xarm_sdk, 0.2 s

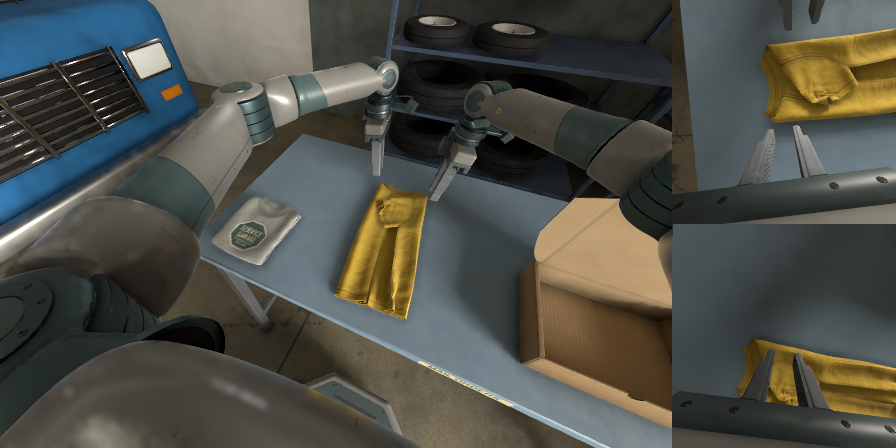R 722 -1 82, -8 11 -99, -98 -19 6, 31. L 754 183 86, -4 -12 -99, -99 -11 5, 31. Base. Head 25 50. Camera 127 34 571, 58 27 -77, 42 -91 0
right.set_servo_cartesian([722.1, -1.4, 81.9, 176.8, 7.1, -79.4])
right.set_gripper_position(204)
left.set_servo_cartesian([754.4, 183.0, 85.8, 177.1, -6.9, -83.5])
left.set_gripper_position(203)
base.move(0.0, 0.0, 0.0)
head.move(25.1, 50.1)

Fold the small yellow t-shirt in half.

right.set_servo_cartesian([752.4, 13.0, 64.7, 177.3, 6.8, -84.3])
left.set_servo_cartesian([757.1, 164.4, 68.5, 177.2, -7.1, -85.1])
